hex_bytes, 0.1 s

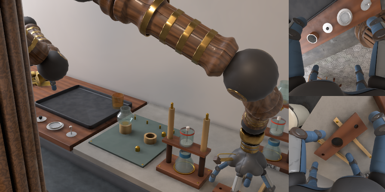R 362 776 915, 0 100 0, 59 0 81, 89, tips 0 -54 179, 113 0 177, 0 55 179, -113 0 177. L -521 597 1458, 0 100 0, 94 0 -35, 195, tips 0 110 179, 110 0 179, 0 -110 179, -110 0 179. Base. Camera 1592, 1 41 91, 100 -2 0

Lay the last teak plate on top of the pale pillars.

80180085A800800800A3A8008448007C38008038007BE80083D800803800800800800800800000800800800800800800800800800800800800800800800
